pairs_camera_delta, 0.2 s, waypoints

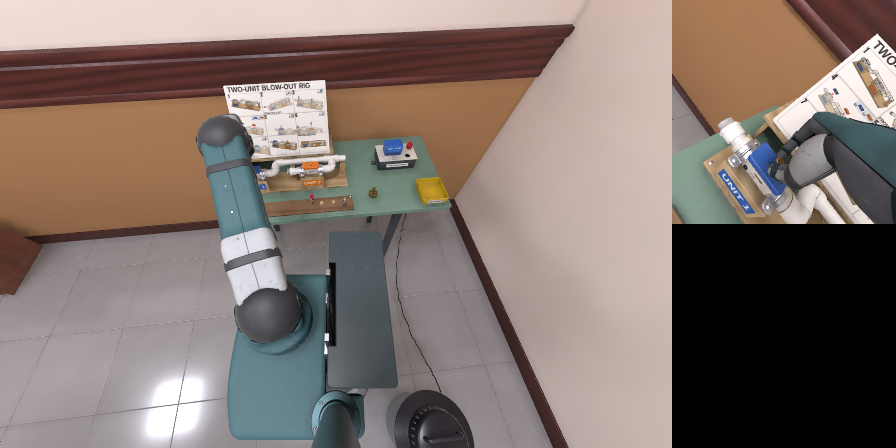R -373 -252 1051, 0 53 85, -33 -80 50, 4, tips 18 34 124, 15 61 126, 7 45 70. Base. Head -90 58. Camera 913, 0 -53 -85

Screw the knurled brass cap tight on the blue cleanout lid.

position x=+1 y=+0 z=+0 rotation rx=-0.2 ry=-0.1 rz=+0.0 grip=+4 thumb thumb_x=-8 thumb_y=-2 thumb_z=+0 index index_x=+6 index_y=+1 index_z=+0 middle middle_x=+0 middle_y=+0 middle_z=-1 | base forward=+0 left=+0 turn_left=+0.0
